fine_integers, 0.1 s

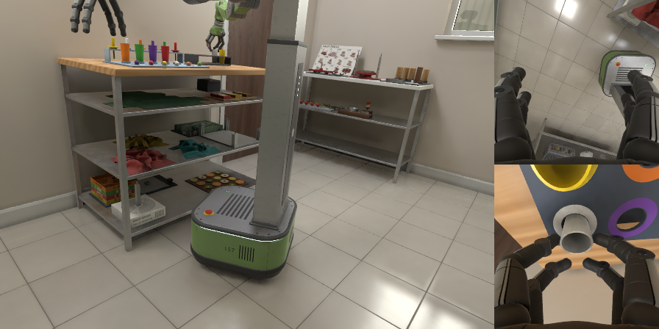R 499 -725 956, 28 -20 -94, 60 80 0, 41, tips 18 -28 147, 18 29 146, -18 16 143, -18 -15 143. L 333 503 987, 0 0 -100, 0 -100 0, 126, tips 18 74 147, 18 -74 147, -18 -74 147, -18 74 147. Base. Camera -342 1299 962, 25 -91 -34, -95 -29 7
49944,-72505,95590,8797,26636,-1562,4118,1837,-2807,14666,1842,2911,14624,-1842,1589,14289,-1842,-1515,14314,33295,50329,98731,31416,0,-31,12610,1842,7401,14657,1842,-7409,14653,-1842,-7408,14653,-1842,7408,14653,0,0,0

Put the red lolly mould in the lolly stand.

49882,-72394,97748,8801,26630,-1568,5101,1837,-3207,14666,1842,3311,14624,-1842,3089,14589,-1842,-3015,14614,33284,50337,98733,31407,0,-14,12610,1842,7401,14657,1842,-7409,14653,-1842,-7408,14653,-1842,7408,14653,-19,-4,-2
